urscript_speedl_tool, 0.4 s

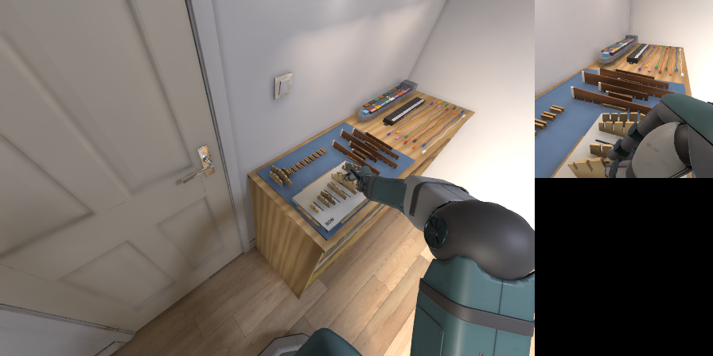R 323 627 558, -38 78 50, 79 -1 61, 0, tips 15 37 125, 21 50 125, 5 54 125. Base. Head 52 49. Camera 1562, 0 75 66, 100 0 0

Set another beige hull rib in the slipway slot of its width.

speedl(in_tool([-0.023, 0.001, 0.024, -0.01, -0.01, 0.00]), a=5)
rq_move(255)
set_thumb([0.003, 0.002, 0.000])
set_index([0.000, 0.000, 0.000])
set_middle([0.000, 0.000, 0.000])
set_base([0.000, 0.000, 0.000])
set_head([0.00, 0.00])
